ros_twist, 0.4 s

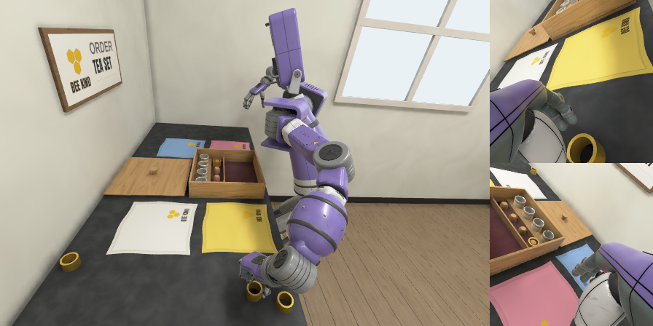R 365 -260 283, 0 0 -100, 53 85 0, 96, tips 15 -12 123, 21 106 124, 4 106 125, -13 107 122. L -70 603 54, 0 -1 -100, -90 43 0, 57, tips 15 -11 125, 24 -83 126, 6 -83 125, -10 -40 66. Base. Camera -171 985 648, 36 -79 -49, -88 -46 10

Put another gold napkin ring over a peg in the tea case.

right_twist: {linear: {x: 0.000, y: 0.000, z: 0.000}, angular: {x: 0.00, y: 0.00, z: 0.00}}
right_gripper: {position: 0.096}
right_thumb: {thumb_x: 0.000, thumb_y: 0.000, thumb_z: 0.000}
right_index: {index_x: 0.000, index_y: 0.000, index_z: 0.000}
right_middle: {middle_x: 0.000, middle_y: 0.000, middle_z: 0.000}
right_ring: {ring_x: 0.000, ring_y: 0.000, ring_z: 0.000}
left_twist: {linear: {x: -0.001, y: 0.000, z: -0.039}, angular: {x: 0.00, y: 0.00, z: 0.00}}
left_gripper: {position: 0.058}
left_thumb: {thumb_x: 0.000, thumb_y: 0.000, thumb_z: 0.000}
left_index: {index_x: 0.000, index_y: 0.000, index_z: 0.000}
left_middle: {middle_x: 0.000, middle_y: 0.000, middle_z: 0.000}
left_ring: {ring_x: 0.000, ring_y: 0.000, ring_z: 0.000}
cmd_vel: {linear: {x: 0.000, y: 0.000}, angular: {z: 0.000}}
